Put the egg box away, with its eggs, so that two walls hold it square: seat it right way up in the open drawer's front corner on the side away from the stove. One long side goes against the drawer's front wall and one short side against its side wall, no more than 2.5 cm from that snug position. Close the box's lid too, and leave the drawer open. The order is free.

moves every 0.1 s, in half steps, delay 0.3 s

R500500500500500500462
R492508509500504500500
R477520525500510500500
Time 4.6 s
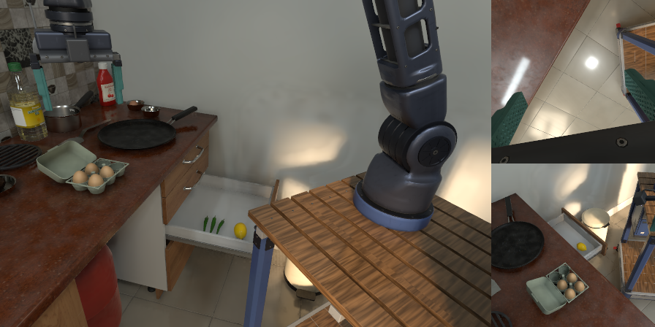C528 R430551390500600500584500555110e546450411

R457540547500518500500
R438556568500524500500
R425570584500530500500
R418576593500534500500
R415578593500534500500
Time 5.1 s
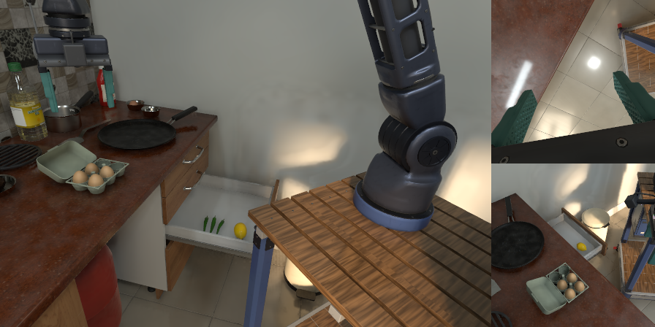C528 R426555394500600500587500550076e543451412

R414578595500534500500
R415578596500534500500
R416578595502534501500
R415578596502534501500
R416578595502534501500
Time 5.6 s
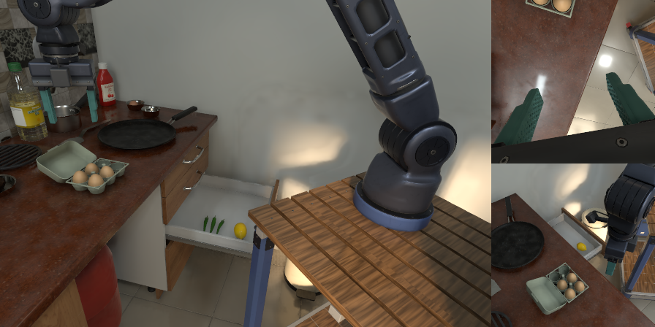C528 R409570412501600500596499529072e527462415

R415580596499536502500
R416580595499536502500
R414580595500534503500
R415578593502534501500
R425570584502530501500
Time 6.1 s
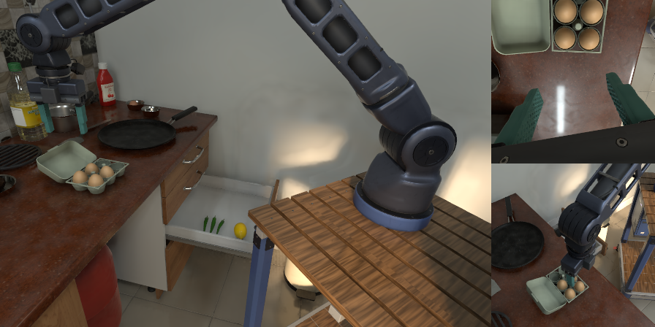C528 R392586431501600500600499504072e509479421

R438558571500526500500
R457540547500518500500
hold
hold
hold
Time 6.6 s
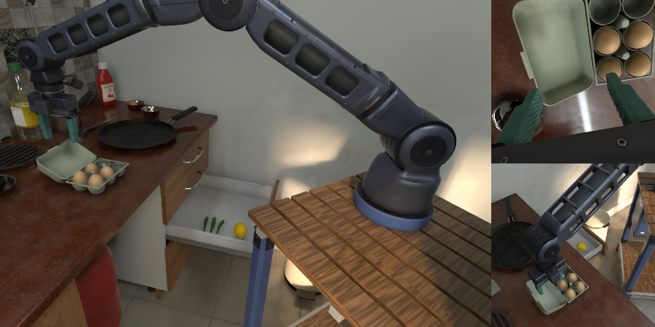C528 R376600448500600500598500483072e494500428

hold
R497502503
R483518515
R470538527
R465570528
R471592517
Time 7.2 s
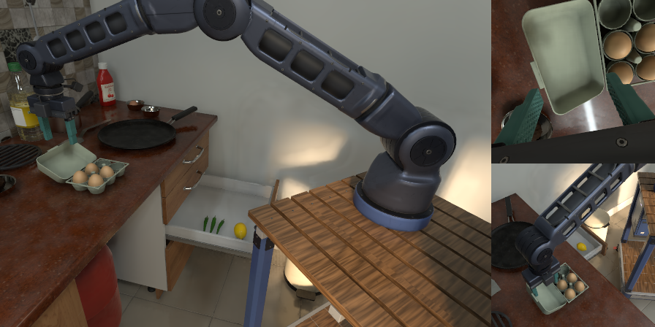C528 R374602450500600500598500480072e492505430

R481604508
R492604504
R504586501
R514564498
R518530497
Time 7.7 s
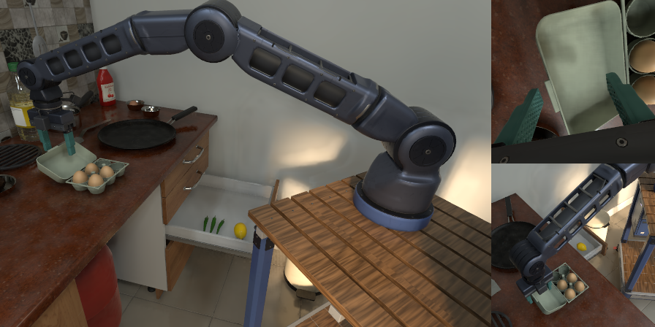C528 R369615454501600500598499480072e486518433

R517500495
R514472496
R515454497
R519440495
R525432494
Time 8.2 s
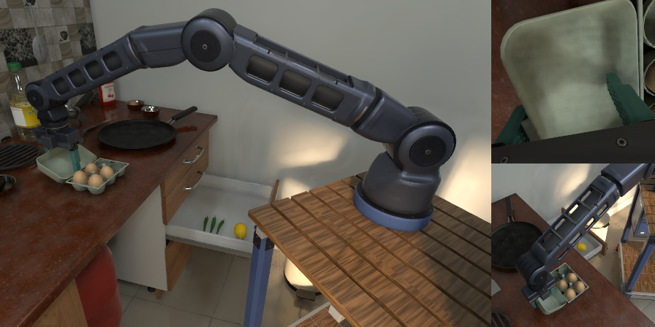C528 R371627454500600500598500480072e485521433

R531430494
R536428493
R547432489
R560436486
R581448483500500500500
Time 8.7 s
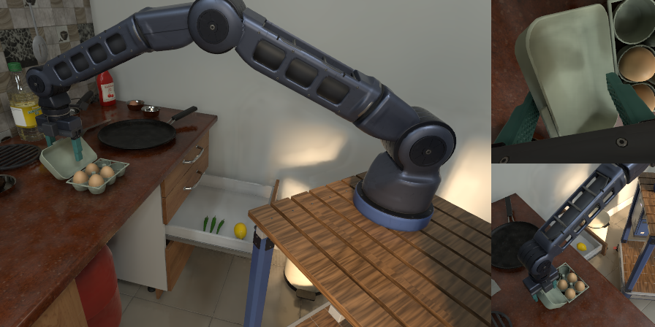C528 R375616453500600500598500480072e489511432

R597460478
R607482468
R609504460
R599530456
R582548455500500500538
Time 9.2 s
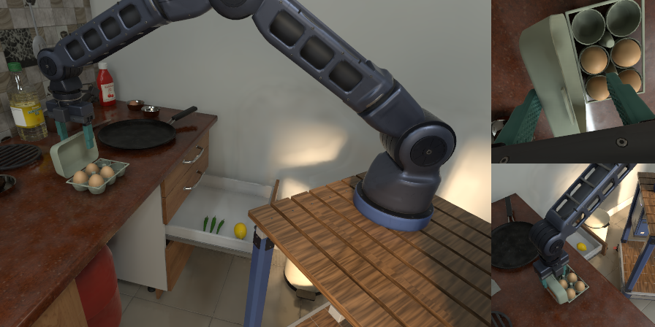C528 R388604451500600500598500480072e499492429

R544550464
R506542474
R467528481
R446518485
R452510490
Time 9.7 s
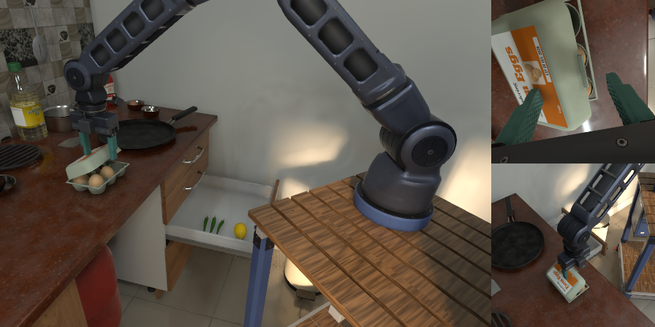C528 R406609443500600500598500480072e508480424

hold
hold
hold
hold
hold
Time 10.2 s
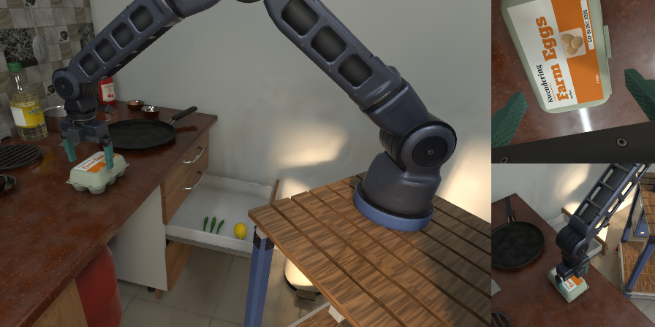C528 R399613440500600500598500480110e503487423

hold
R497516500
R497532500
R497550500
R500556500
R500556500
R500548500
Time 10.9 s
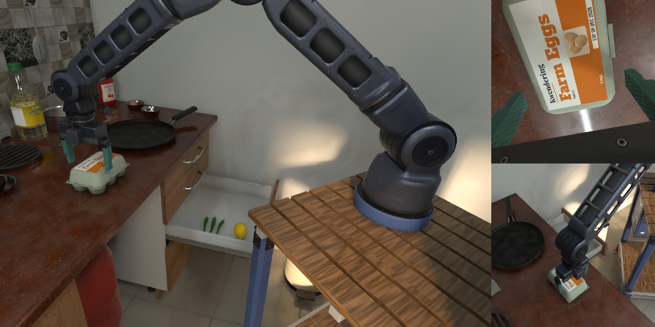C528 R398615440500600500598500480110e502488423

R500544500
R500538500
R500526500
R501514498
hold
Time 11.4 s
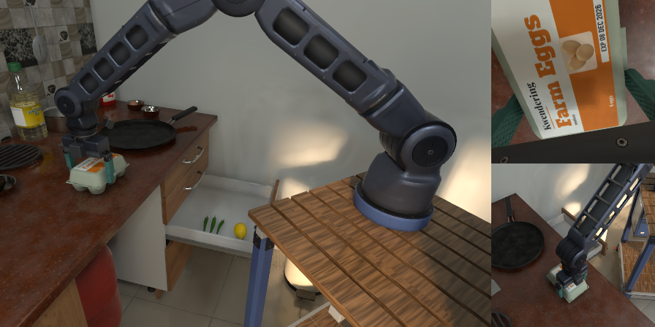C528 R398626440500600500598500480110e498493423

R501502498500500500497
R500500500
hold
hold
R500500500500500500497
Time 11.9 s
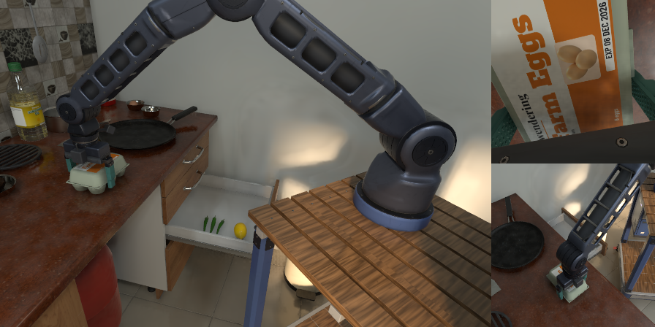C528 R398629440500600500598500480110e497495423

hold
R500500500500500500497
hold
hold
R500500500500500500497
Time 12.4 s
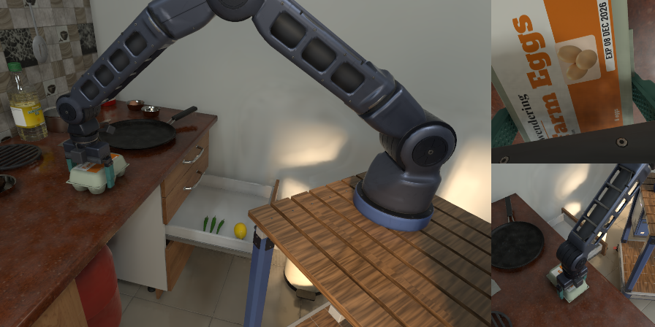C528 R398629440500600500598500480105e497495423

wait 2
R500482500
R503464503
R512442507
R521432512
R527434517
R527446517
R520464513
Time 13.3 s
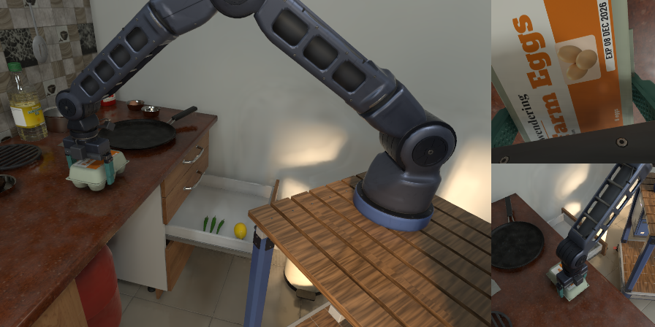C528 R399625440500600500598500480104e499492423

hold
R505492504
hold
hold
hold
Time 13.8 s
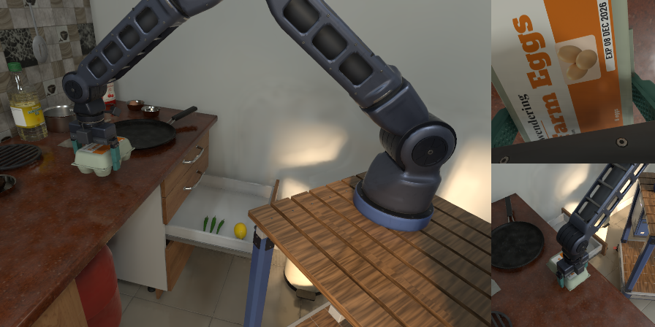C528 R403615443499600500598500480104e505485424

R523498513
R548498526
R581496547
R605496558
R620498568
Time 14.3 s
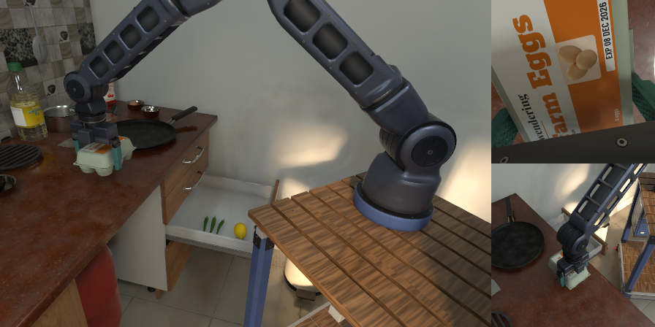C528 R405615444500600500598500480104e505484424

R629498570
R630498574
R632496572
R632496572
R630498571
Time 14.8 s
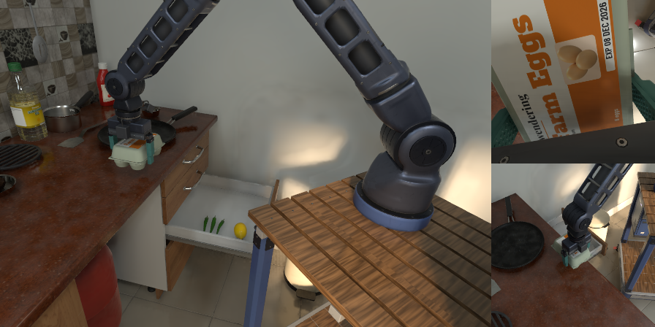C528 R427615456499600500598501480104e515473430

R630498574
R629502575
R627510579
R620522581
R612538584
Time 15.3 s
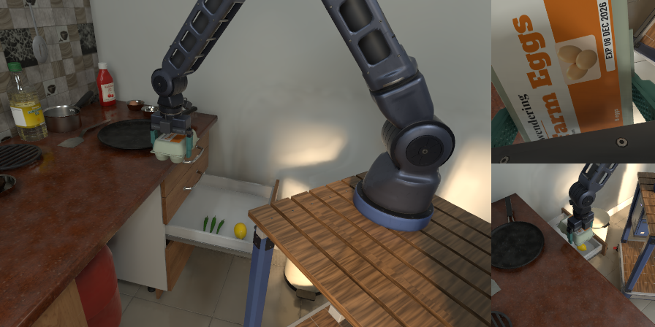C528 R453615471499600500598501480104e527463438

R604552588
R591568591
R579580594
R570588595
R565594595501500498497
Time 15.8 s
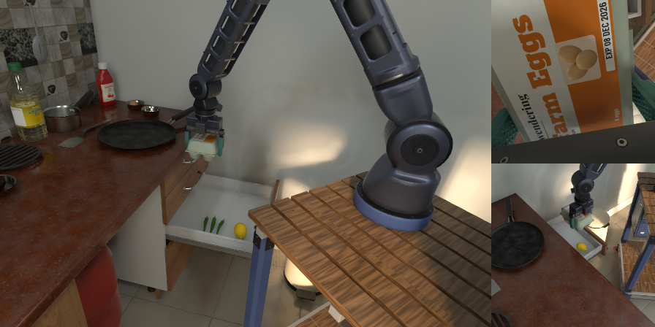C528 R476622489499600500598501480104e535459450

R563596594
R561598593
R560596594
R560596594
R561596593
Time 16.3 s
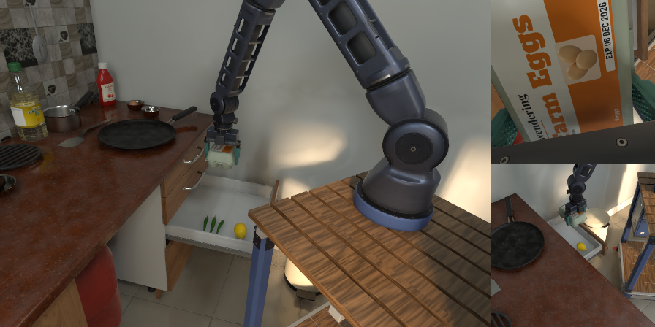C528 R490641508500600500598500480104e531468469

R561598593
R561596593
R561596593
R560596594
R560598592
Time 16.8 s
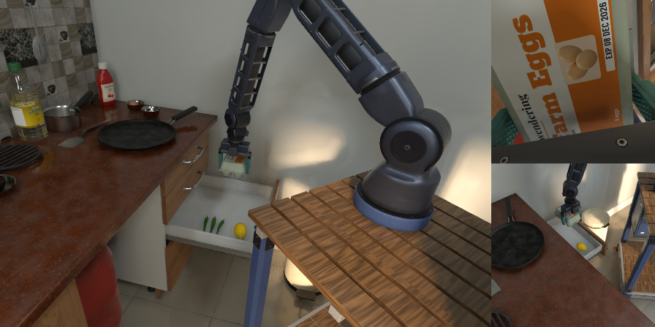C528 R502661527500600500598500480104e530483491

R558602590
R556606586
R553612578
R546614568
R536604554
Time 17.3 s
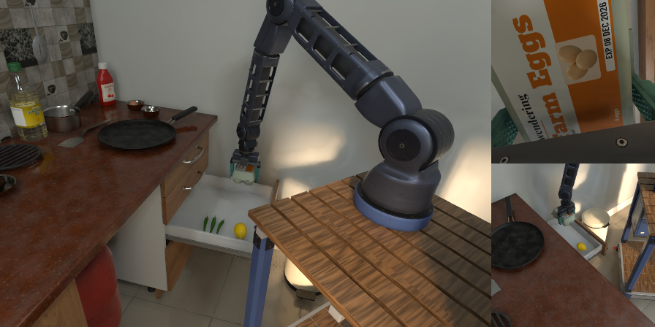C528 R514682546500600500598500480104e534501512

R526584541
R516552525
hold
hold
R500500500
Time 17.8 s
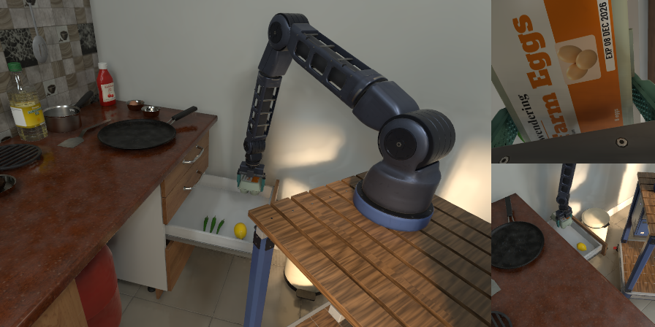C528 R521703558500600500598500480104e538522527

hold
hold
R504516501
R509536505
R517560508
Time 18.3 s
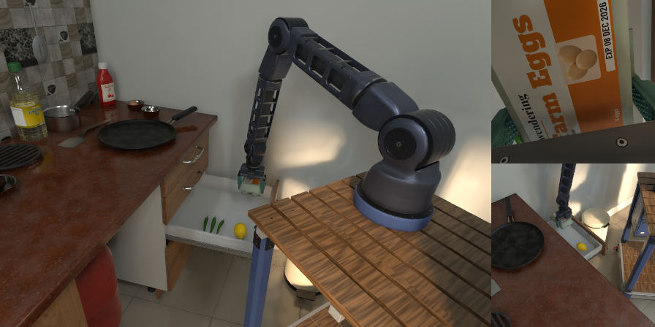C528 R522705559500600500598500480104e539525529

R520576511
R521582512
R518582512
R517576511
R514566508
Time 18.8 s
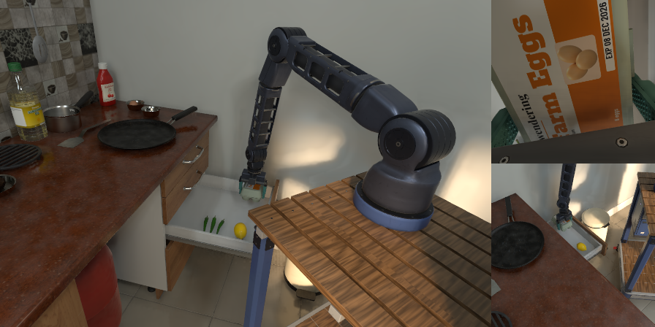C528 R524715560500600500598500480104e539533532

R511552506
R505538504
hold
hold
hold
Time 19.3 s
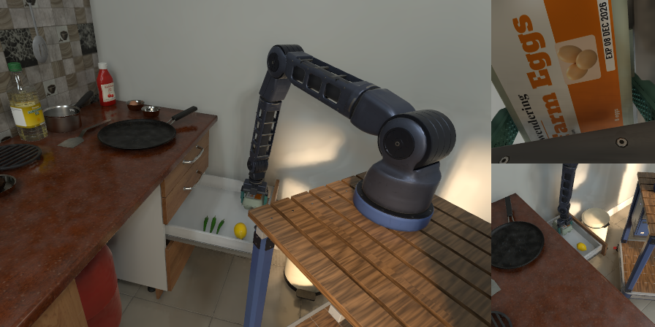C528 R527729562500600500598500480104e541547536

R500504500500500500506
R500500500
hold
hold
R500498500
R500492500
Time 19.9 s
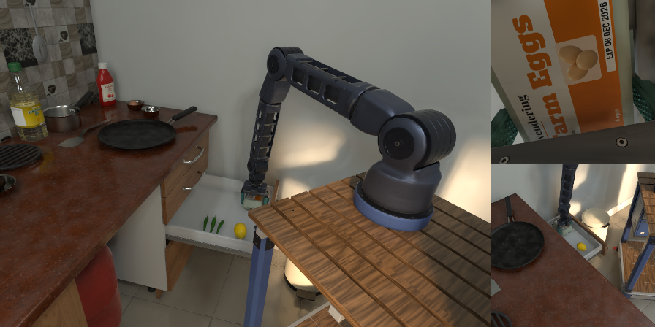C528 R527730562500600500598500480109e541549537

R500478500
R502460501
R500444503
R503438505500500500497
R505452507
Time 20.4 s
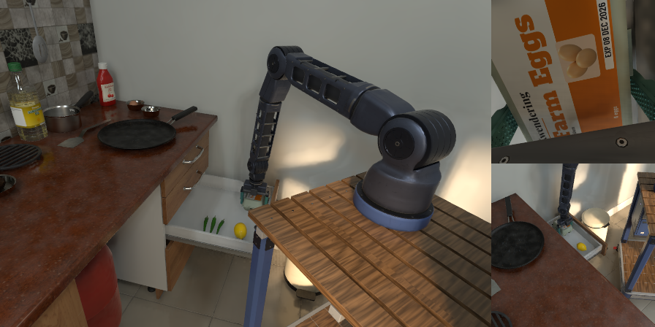C528 R527728562500600500598500480110e541548537

R510470510
R512486507
R515494504500500500497
R513498500
R511500499500500500497
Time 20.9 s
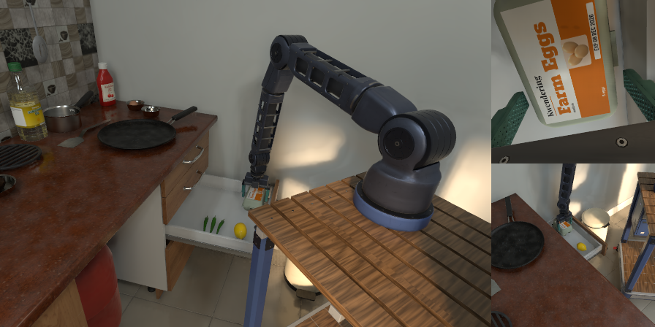C528 R528719564500600500598500480107e542539536

hold
R506500499500500500497
R503500500
hold
hold
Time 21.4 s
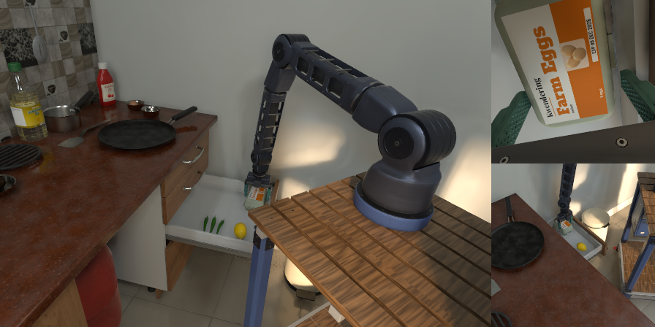C528 R531719564500600500598500480098e544538537

R500478500
R496454499500500500512
R487420494
R477396487
R471380479
R468378477
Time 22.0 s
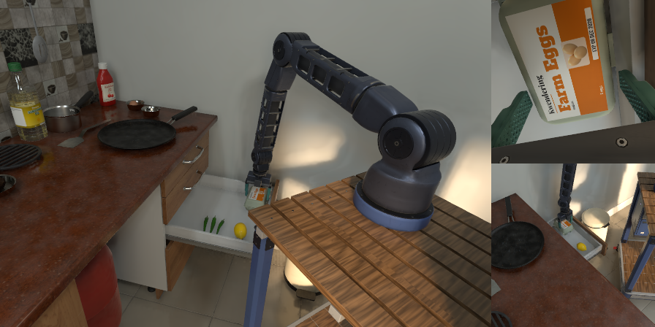C528 R531716564500600500598500480098e545536536

R471392479e498404455
R475416483
R484448487
R492474494
hold
